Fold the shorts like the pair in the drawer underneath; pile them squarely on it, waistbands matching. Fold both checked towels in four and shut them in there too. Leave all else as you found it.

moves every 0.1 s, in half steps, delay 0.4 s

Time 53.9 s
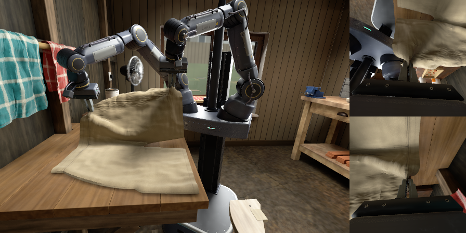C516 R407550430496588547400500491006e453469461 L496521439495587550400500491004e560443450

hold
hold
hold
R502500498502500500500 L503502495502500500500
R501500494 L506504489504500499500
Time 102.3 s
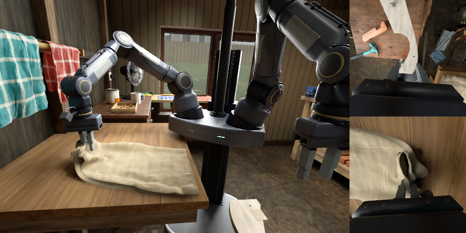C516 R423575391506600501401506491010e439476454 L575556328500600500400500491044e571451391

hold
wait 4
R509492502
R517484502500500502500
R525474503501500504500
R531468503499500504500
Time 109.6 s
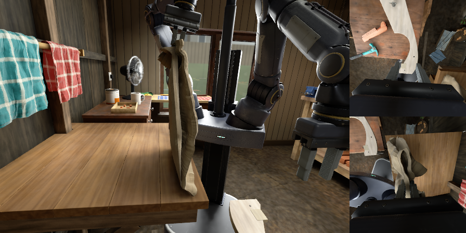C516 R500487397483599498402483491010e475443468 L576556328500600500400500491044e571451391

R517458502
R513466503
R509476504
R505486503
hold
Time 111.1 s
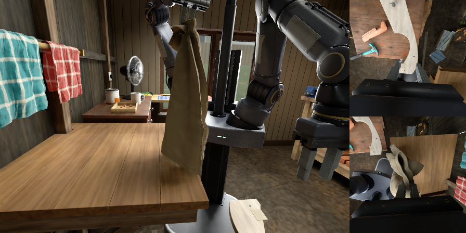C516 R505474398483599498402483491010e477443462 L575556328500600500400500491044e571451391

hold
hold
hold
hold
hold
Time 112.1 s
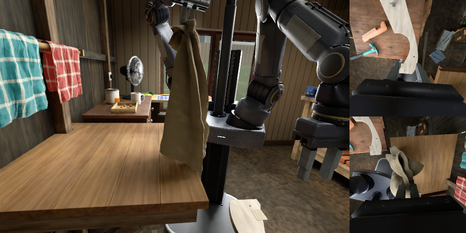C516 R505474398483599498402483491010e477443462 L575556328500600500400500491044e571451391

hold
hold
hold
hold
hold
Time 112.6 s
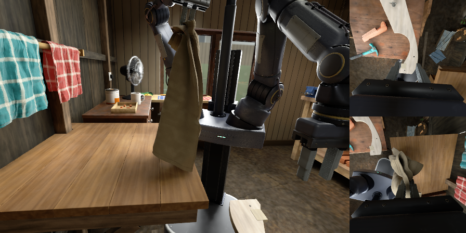C516 R505474398483599498402483491010e477443462 L575556328500600500400500491044e571451391

hold
hold
hold
hold
hold
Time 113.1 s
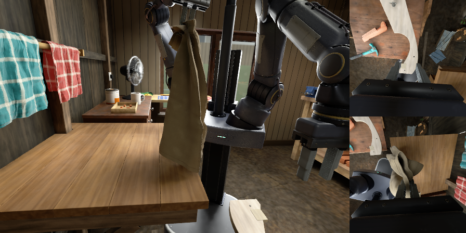C516 R505474398483599498402483491010e477443462 L575556328500600500400500491044e571451391

hold
hold
hold
hold
hold
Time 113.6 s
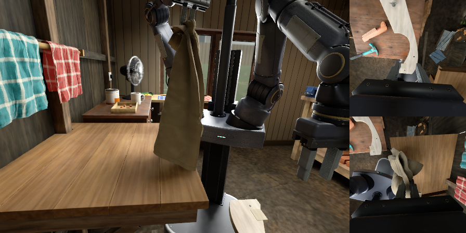C516 R505474398483599498402483491010e477443462 L575556328500600500400500491044e571451391

hold
hold
hold
hold
hold
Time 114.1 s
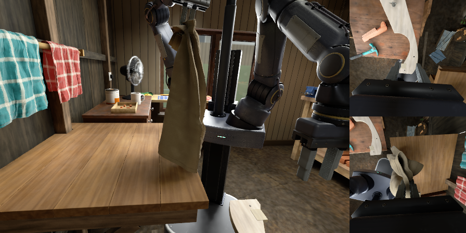C516 R505474398483599498402483491010e477443462 L575556328500600500400500491044e571451391

hold
hold
hold
hold
hold
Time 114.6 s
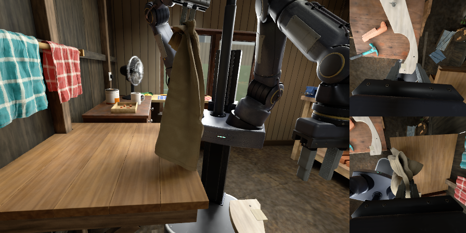C516 R505474398483599498402483491010e477443462 L575556328500600500400500491044e571451391

hold
hold
hold
hold
hold
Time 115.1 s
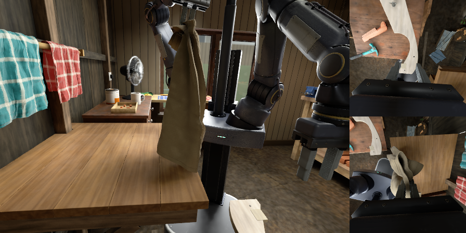C516 R505474398483599498402483491010e477443462 L575556328500600500400500491044e571451391

hold
hold
hold
hold
hold
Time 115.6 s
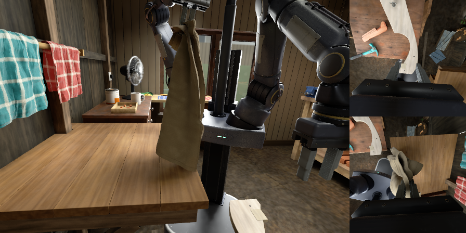C516 R505474398483599498402483491010e477443462 L575556328500600500400500491044e571451391

hold
hold
hold
hold
hold
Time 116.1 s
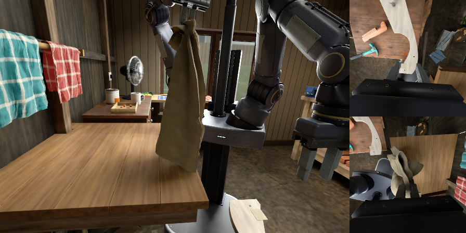C516 R505474398483599498402483491010e477443462 L575556328500600500400500491044e571451391

hold
hold
hold
hold
hold
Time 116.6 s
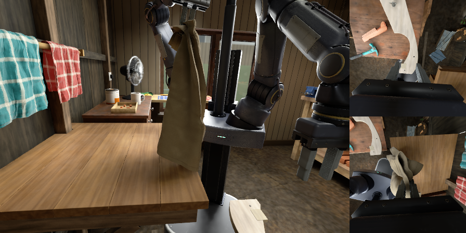C516 R505474398483599498402483491010e477443462 L575556328500600500400500491044e571451391

hold
hold
hold
hold
hold
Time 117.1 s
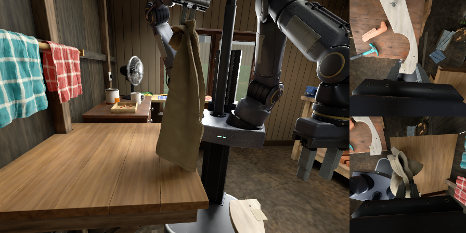C516 R505474398483599498402483491010e477443462 L575556328500600500400500491044e571451391

hold
hold
hold
hold
hold
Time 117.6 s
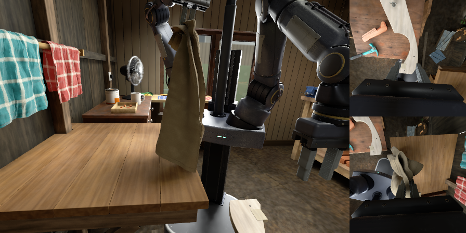C516 R505474398483599498402483491010e477443462 L575556328500600500400500491044e571451391

hold
hold
B499500499
B496502495
B490506489
B483510482
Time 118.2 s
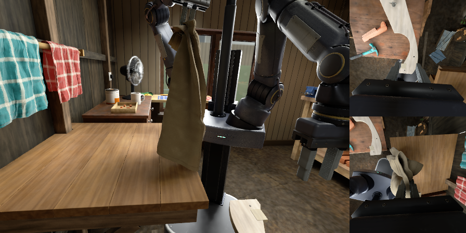C516 R505474398483599498402483491010e477443462 L575556328500600500400500491044e571451391

B477514476
R503498503500500502500 B471517470
R502498502 B466520464
B461524458
B457527453
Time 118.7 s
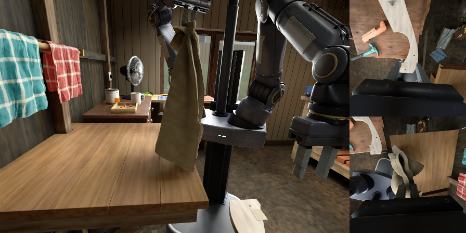C516 R508474405483599499402483496010e483443470 L575556331500600500400500496044e573451395

B452530448
B448532443
B445534440
B442537437
B440539434
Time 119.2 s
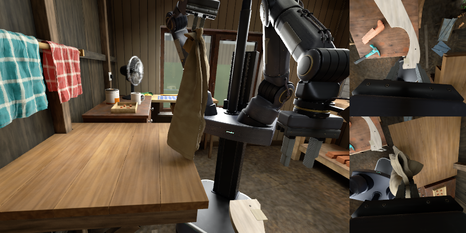C516 R520474426483598502402482511010e506443494 L575556343500600500401500512044e583451406

B439540432
B438540431
B436541430
B438539433
B438540431
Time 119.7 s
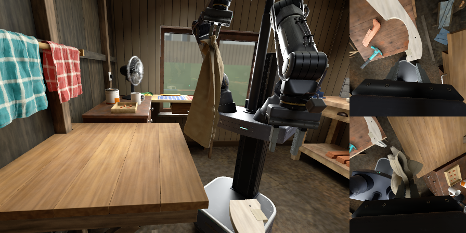C516 R544474453483598506407482533010e546443523 L578556359500600500406500534044e600451418

B439540432
B441538435
B443535439
B445534440
B449532444
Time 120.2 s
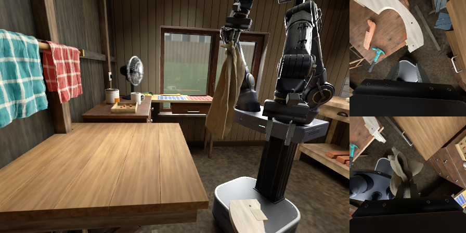C516 R579474477486598510420482558010e596443542 L586556378500600500419500559044e622451428

B455529450
B458526454
B463523459
B467519465
B473516471
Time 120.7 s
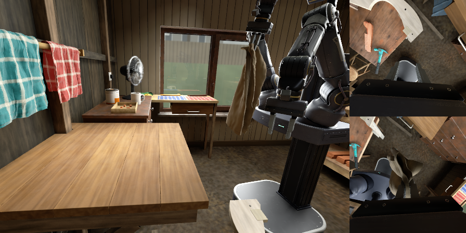C516 R607474487488598513432482572010e640443548 L595556388500600500432500573044e641451431

B478513477
B485509483
B491505491
hold
hold
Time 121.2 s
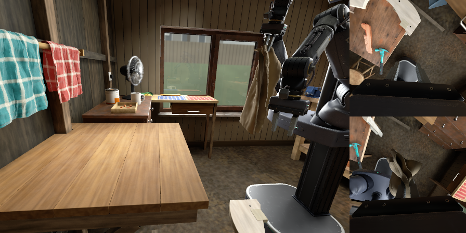C516 R625474491490598514442482579010e666443548 L601556394500600500441500581044e653451431

hold
hold
hold
hold
hold
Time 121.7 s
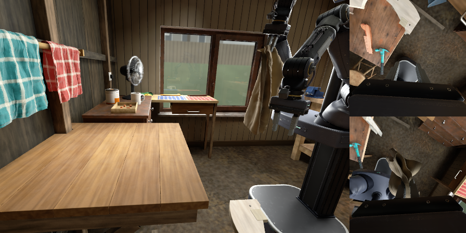C516 R627474491490598514443482580010e669443547 L602556395500600500442500582044e654451431

hold
hold
hold
hold
hold
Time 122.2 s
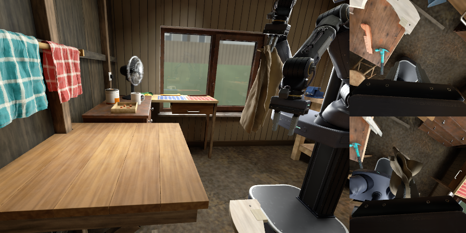C516 R628474491490598514443482580010e669443547 L602556395500600500442500582044e655451431

hold
hold
hold
hold
hold
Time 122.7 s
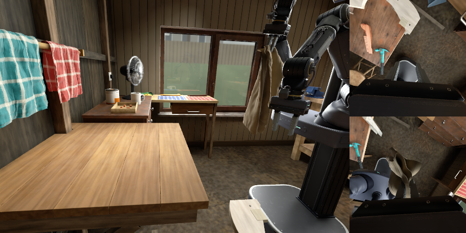C516 R628474491490598514443482580010e669443547 L602556395500600500442500582044e655451431

hold
hold
hold
hold
hold
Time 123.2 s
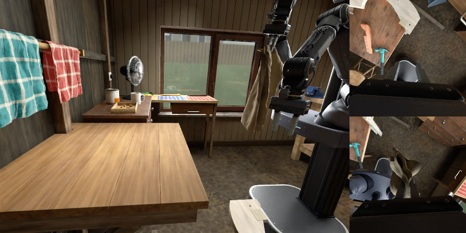C516 R628474491490598514443482580010e669443547 L602556395500600500442500582044e655451431

hold
hold
hold
hold
hold
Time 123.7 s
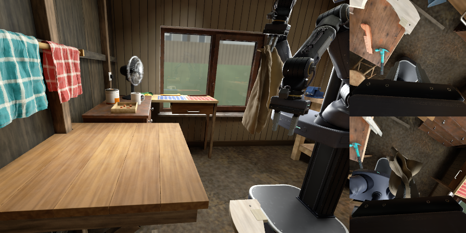C516 R628474491490598514443482580010e669443547 L602556395500600500442500582044e655451431

hold
hold
hold
hold
hold
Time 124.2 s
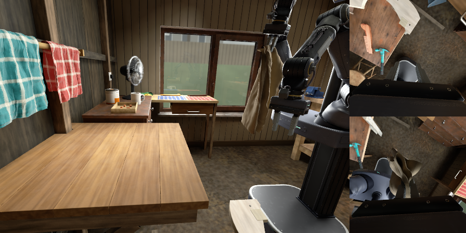C516 R628474491490598514443482580010e669443547 L602556395500600500442500582044e655451431

hold
hold
hold
hold
hold
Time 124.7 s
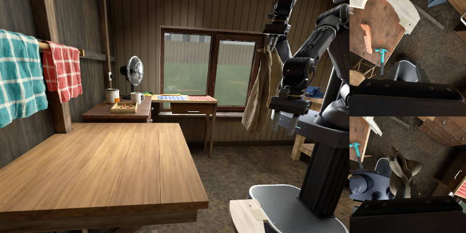C516 R628474491490598514443482580010e669443547 L602556395500600500442500582044e655451431

hold
hold
hold
hold
hold
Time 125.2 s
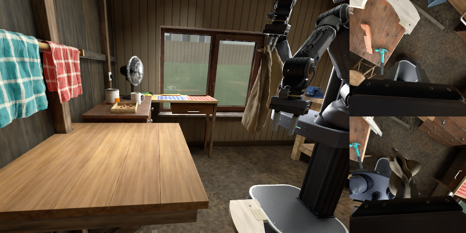C516 R628474491490598514443482580010e669443547 L602556395500600500442500582044e655451431

hold
hold
hold
hold
hold
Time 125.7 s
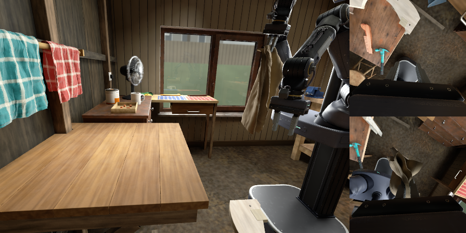C516 R628474491490598514443482580010e669443547 L602556395500600500442500582044e655451431

hold
hold
hold
hold
hold
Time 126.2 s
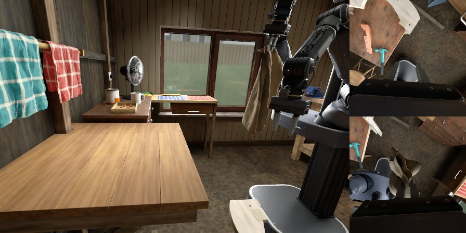C516 R628474491490598514443482580010e669443547 L602556395500600500442500582044e655451431

hold
hold
hold
hold
hold
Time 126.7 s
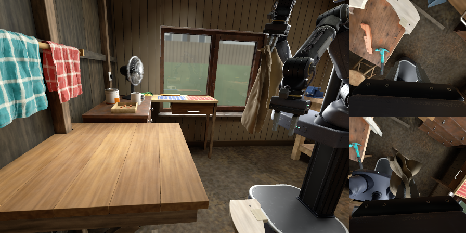C516 R628474491490598514443482580010e669443547 L602556395500600500442500582044e655451431

hold
hold
hold
hold
hold
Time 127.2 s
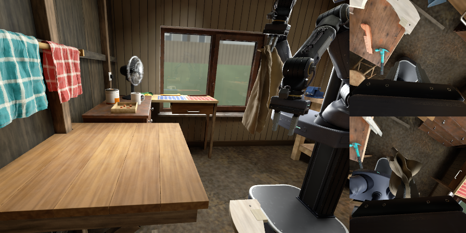C516 R628474491490598514443482580010e669443547 L602556395500600500442500582044e655451431

hold
hold
hold
hold
hold
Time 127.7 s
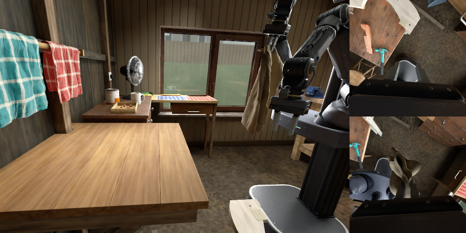C516 R628474491490598514443482580010e669443547 L602556395500600500442500582044e655451431

R495498505500496500500 L493506508501496504500
R488500511500492500500 L483514516504492507500
R481500518500488500500 L473522524506488511500
R480500523500484502500 L465526528507486515500
R478500523500482502500 L464528530505484515500
R476502524500482502500 L462528531506484517500
R475502524500484500500 L462528531508484517500
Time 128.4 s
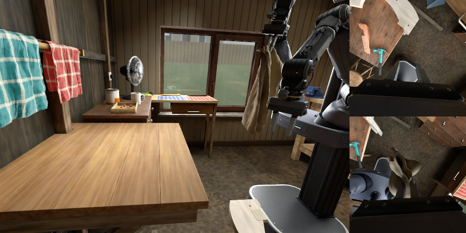C516 R626475493489598514440482578010e669443548 L600558397497600502439497579044e653452431

R476500524500482500500 L462528531508484517500
R476500522500482502500 L463528528507484515500
R476500522500482502500 L464528530508484517500
R476500522500484502500 L462528531508484517500
R476500522500484502500 L461526529508484517500
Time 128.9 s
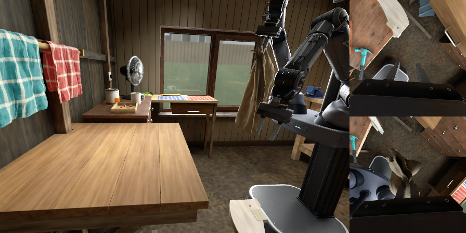C516 R618476499487598512427482566010e671443551 L588567406481598507429481568044e649455431

R476500524500482502500 L461526529507484515500
R476500524500482500500 L463526528507484515500
R478500523500484500500 L464526530508484517500
R476502522500482500500 L461528529508484517500
R476502522500482502500 L463528528508484517500
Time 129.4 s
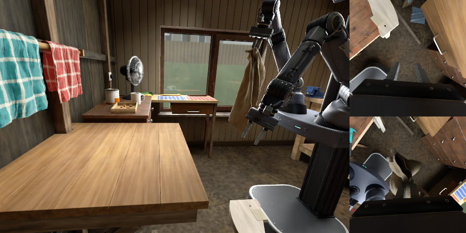C516 R612476505484598510419481555010e671444554 L579574413467594509424468556044e644460429

R476502522500482502500 L461526529508484517500
R478500521502484502500 L463528528506484517500
R476500522500484500500 L463528528505484515500
R476500522500482500500 L465526528507484515500e482566387
R476500524500482502500 L463524528508484517500e481578396
